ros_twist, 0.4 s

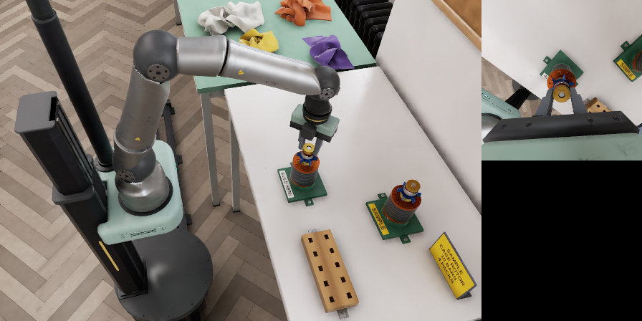R 508 -91 171, 0 0 -100, 72 -69 0, 32. Base. Camera 176 -701 976, 14 60 -79, 97 -23 0

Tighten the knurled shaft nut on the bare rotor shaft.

twist: {linear: {x: 0.000, y: 0.000, z: 0.000}, angular: {x: 0.00, y: 0.00, z: -0.64}}
gripper: {position: 0.000}
cmd_vel: {linear: {x: 0.000, y: 0.000}, angular: {z: 0.000}}
